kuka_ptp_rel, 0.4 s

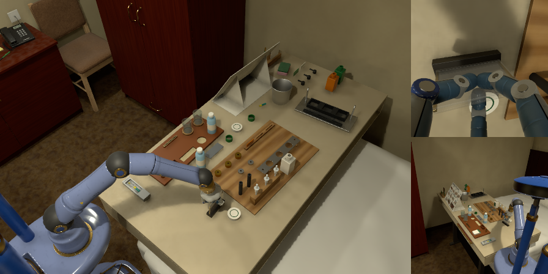R joints 27 49 -13 76 26 47 -22, 591 -316 940, 26 2 -97, 85 -48 22, 5, tips 0 -11 144, 7 0 145, -13 6 147. Torso joints 579. Base. Camera -44 -918 2332, 47 47 -74, 67 -74 -5

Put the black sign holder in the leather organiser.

PTP_REL {A1 -0.04, A2 -0.21, A3 -0.08, A4 -0.10, A5 -0.08, A6 0.28, A7 0.12}
GRIP(1.6)
SET_thumb({thumb_x 0.0, thumb_y 1.6, thumb_z -0.7})
SET_index({index_x -1.9, index_y 0.1, index_z -0.7})
SET_middle({middle_x 2.9, middle_y -1.8, middle_z -2.2})
